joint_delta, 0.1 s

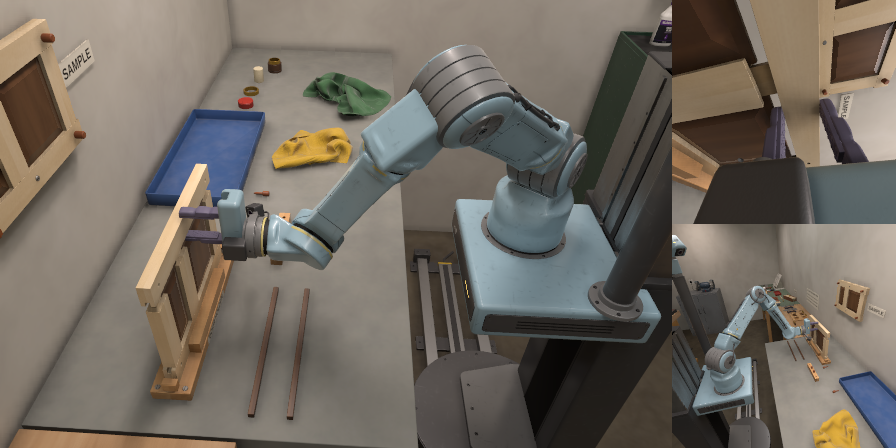R joints -52 51 -32 114 51 -72 -59, 663 217 201, 100 0 1, -1 0 100, 35. Torso joints 582. Base. Camera 408 843 745, 3 -77 -63, -100 -6 2

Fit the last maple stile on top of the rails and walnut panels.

R501509502499504493507465
